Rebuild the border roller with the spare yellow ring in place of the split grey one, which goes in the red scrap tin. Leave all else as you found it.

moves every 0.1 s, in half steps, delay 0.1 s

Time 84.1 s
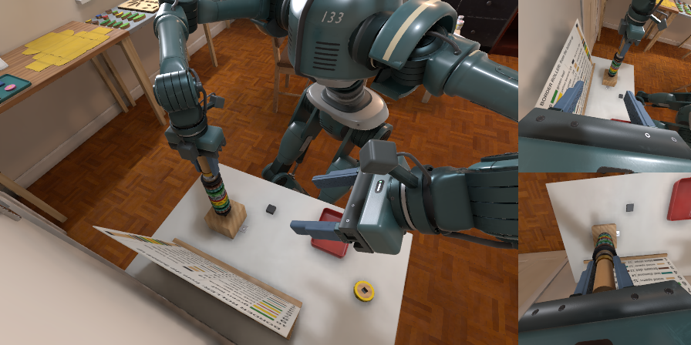C552 R460614342500600500595500470031e445554416 L511581299429561535544500590074e615568311

R500500500500492500500
R500500500502454500500
R500500500502412500500
R500500500500390500500
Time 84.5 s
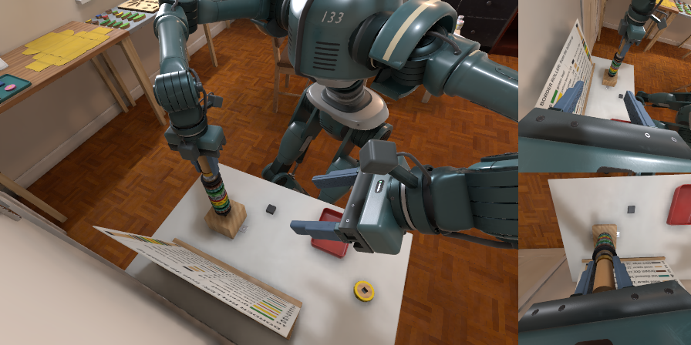C552 R460614342500600500599500483030e445554416 L511581299429561535544500590074e615568311

R500500500500388500500
R500500500500388498500
R500500500500386498500
R500500500500386498500
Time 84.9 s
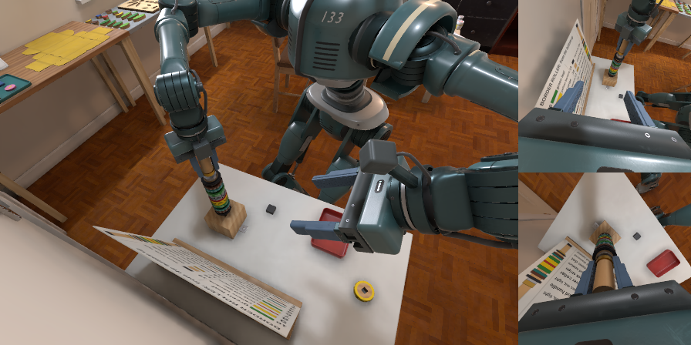C552 R460614342500600500580500560030e445556416 L511581299429561535544500590074e615568311

R502500500502388500500
R502500500502388500500
R502500502502386498500
R500500502502386498500
